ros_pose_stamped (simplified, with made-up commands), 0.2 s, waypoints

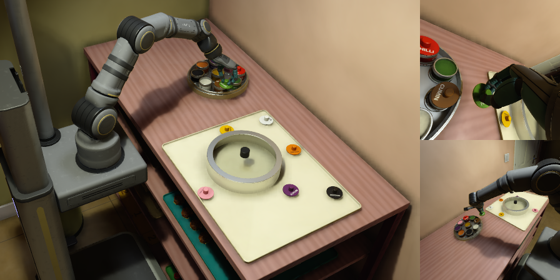R 580 106 100, -1 0 -100, 72 -70 0, 9, tips 13 28 104, 18 50 105, 4 50 105. Base. Camera -244 -1098 1141, 40 62 -67, 86 -50 5
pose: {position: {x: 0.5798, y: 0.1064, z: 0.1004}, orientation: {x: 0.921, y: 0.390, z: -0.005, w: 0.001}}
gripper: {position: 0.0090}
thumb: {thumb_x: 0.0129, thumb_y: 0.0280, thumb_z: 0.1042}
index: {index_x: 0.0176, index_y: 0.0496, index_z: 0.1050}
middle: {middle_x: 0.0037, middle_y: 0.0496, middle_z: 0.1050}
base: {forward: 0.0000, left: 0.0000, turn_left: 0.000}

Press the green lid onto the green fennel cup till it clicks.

pose: {position: {x: 0.6296, y: 0.1431, z: 0.0953}, orientation: {x: 0.903, y: 0.429, z: 0.000, w: 0.000}}
gripper: {position: 0.0000}
thumb: {thumb_x: 0.0137, thumb_y: 0.0381, thumb_z: 0.1011}
index: {index_x: 0.0177, index_y: 0.0443, index_z: 0.1032}
middle: {middle_x: 0.0040, middle_y: 0.0455, middle_z: 0.1032}
base: {forward: 0.0000, left: -0.0001, turn_left: 0.000}
